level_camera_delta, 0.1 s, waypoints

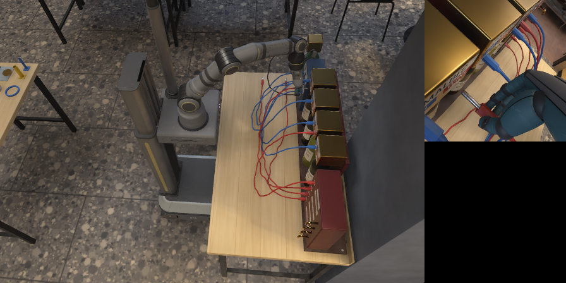R 330 1163 991, 14 96 24, -7 25 -96, 10, tips 13 27 104, 17 49 105, 4 49 104. Base. Camera 1476, -5 85 52, 100 5 0

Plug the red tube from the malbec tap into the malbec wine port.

R521500498500502498490t502515495i500490496m500495498 B500501500
